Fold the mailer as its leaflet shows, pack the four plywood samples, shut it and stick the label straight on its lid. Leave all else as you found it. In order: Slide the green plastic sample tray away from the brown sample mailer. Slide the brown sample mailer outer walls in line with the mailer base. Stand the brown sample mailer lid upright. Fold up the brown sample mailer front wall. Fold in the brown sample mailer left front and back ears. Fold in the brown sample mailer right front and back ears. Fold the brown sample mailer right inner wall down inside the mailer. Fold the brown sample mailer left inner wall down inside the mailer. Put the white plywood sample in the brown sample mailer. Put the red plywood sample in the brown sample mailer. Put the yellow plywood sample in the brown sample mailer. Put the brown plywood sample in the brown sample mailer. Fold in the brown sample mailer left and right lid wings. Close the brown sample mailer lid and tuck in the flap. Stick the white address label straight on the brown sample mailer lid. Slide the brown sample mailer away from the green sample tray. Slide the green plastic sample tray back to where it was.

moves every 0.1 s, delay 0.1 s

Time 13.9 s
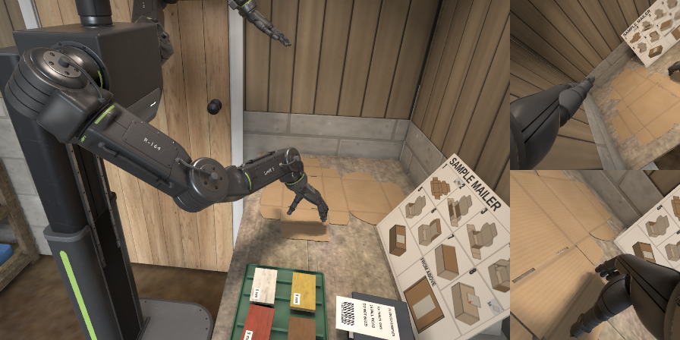C529 R541642447490599499599511502080t512490603i518589604m503590605r490590602l476588586e473583389 L507537535500600500401500511024t547414563i522382585m503372586r485378582l467399574e411499553

B500482500
Lt501500499l499500500
R499499504 Lt500500499l499497496
hold
hold
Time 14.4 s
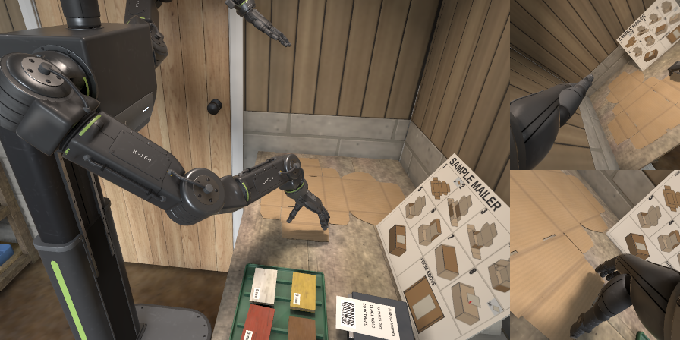C529 R540642438490599500599510502080t512490603i518589604m503590605r490590602l476588586e472583382 L506536526500600500401500511023t547413562i522382585m503372586r485378582l467399575e410499546

hold
Lt500500501
hold
hold
hold
